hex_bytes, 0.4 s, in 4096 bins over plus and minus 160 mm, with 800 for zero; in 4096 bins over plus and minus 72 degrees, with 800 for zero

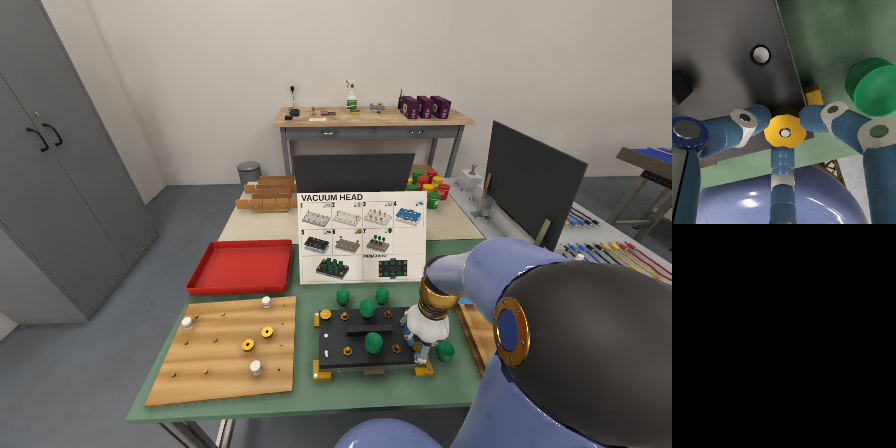R 200 603 328, 0 100 0, 71 0 -70, 23, tips 0 -19 146, 17 11 146, -17 9 146. Base. Head -3 36. Camera 664, 0 58 81, 100 0 0

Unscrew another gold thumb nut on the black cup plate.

8027F87FE8027FE272F1E8008147F77D97E67EC8217F07EE800800800800800
